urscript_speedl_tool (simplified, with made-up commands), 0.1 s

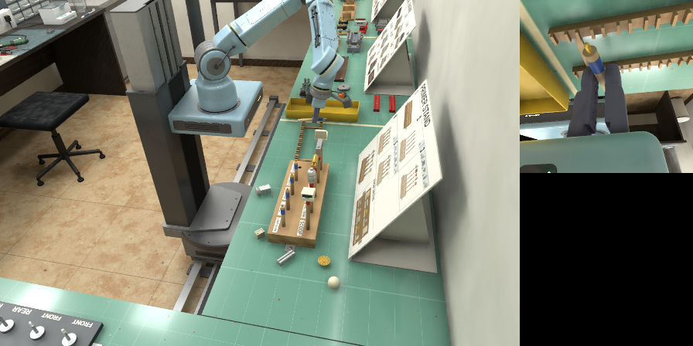R 135 687 1165, -18 98 3, -14 0 -99, 8. Base. Camera 743, -4 61 79, 100 7 0

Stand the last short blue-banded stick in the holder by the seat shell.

speedl(in_tool([-0.046, 0.153, -0.140, -0.01, 1.02, -0.52]), a=5)
rq_move(255)
set_base([0.000, 0.000, 0.00])
